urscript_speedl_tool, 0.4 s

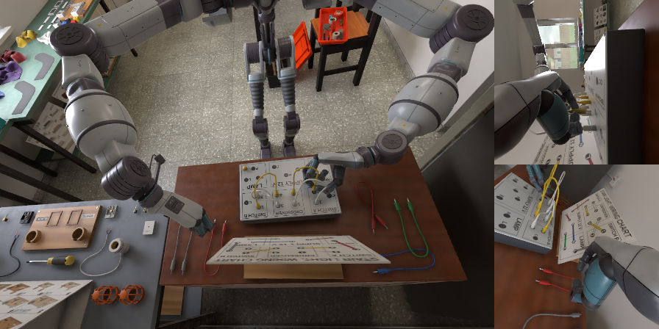R -259 661 173, -6 98 -18, 91 -2 -40, 8, tips 24 38 134, 26 78 135, 9 54 93. L 99 703 292, -59 46 -67, 80 25 -54, 0, tips 22 -42 133, 28 -67 136, 9 -55 79. Base. Camera 799, -14 86 49, 99 16 0

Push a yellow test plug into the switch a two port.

speedl(in_tool([-0.117, 0.046, 0.181, -0.07, -0.02, -0.53]), a=5) # right
rq_move(238) # right
set_thumb([0.000, 0.000, 0.000]) # right
set_index([0.000, 0.000, 0.000]) # right
set_middle([0.000, 0.000, 0.000]) # right
speedl(in_tool([0.000, 0.000, 0.000, 0.00, 0.00, 0.00]), a=5) # left
rq_move(255) # left
set_thumb([0.000, 0.000, 0.000]) # left
set_index([0.000, 0.000, 0.000]) # left
set_middle([0.000, 0.000, 0.000]) # left
set_base([0.000, 0.000, 0.000])
